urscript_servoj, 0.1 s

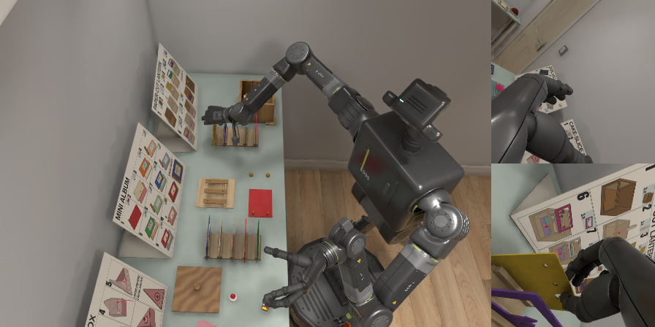R joints -51 94 21 99 21 -58 60, 373 -658 107, -17 -60 -78, 93 -36 8, 13, tips 15 34 123, 23 62 125, 6 62 124, -10 40 65, -21 39 59. L joints 46 16 -19 129 -14 -85 114, 537 189 495, 90 -43 0, -43 -90 -5, 96, tips 15 12 123, 21 -106 124, 4 -106 125, -13 -107 122, -28 -104 102. Torso joints 338. Base. Camera 746 507 1393, -25 -56 -79, -92 40 1
servoj([-0.8982, 1.6371, 0.3587, 1.7352, 0.3722, -1.0169, 1.0427]) # right
rq_move(220) # right
set_thumb([0.015, 0.034, 0.123]) # right
set_index([0.023, 0.062, 0.125]) # right
set_middle([0.006, 0.062, 0.124]) # right
set_ring([-0.010, 0.040, 0.065]) # right
set_little([-0.021, 0.039, 0.059]) # right
servoj([0.7973, 0.2761, -0.3327, 2.2446, -0.2482, -1.4832, 1.9894]) # left
rq_move(0) # left
set_thumb([0.015, 0.012, 0.123]) # left
set_index([0.021, -0.106, 0.124]) # left
set_middle([0.004, -0.106, 0.125]) # left
set_ring([-0.013, -0.107, 0.122]) # left
set_little([-0.028, -0.104, 0.102]) # left
set_torso([0.338])
set_base([0.000, 0.000, 0.0000])

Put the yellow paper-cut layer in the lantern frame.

servoj([-0.9021, 1.6417, 0.3569, 1.7332, 0.3717, -1.0132, 1.0503]) # right
rq_move(224) # right
set_thumb([0.015, 0.032, 0.124]) # right
set_index([0.024, 0.062, 0.126]) # right
set_middle([0.006, 0.061, 0.125]) # right
set_ring([-0.010, 0.040, 0.066]) # right
set_base([0.000, 0.000, 0.0001])
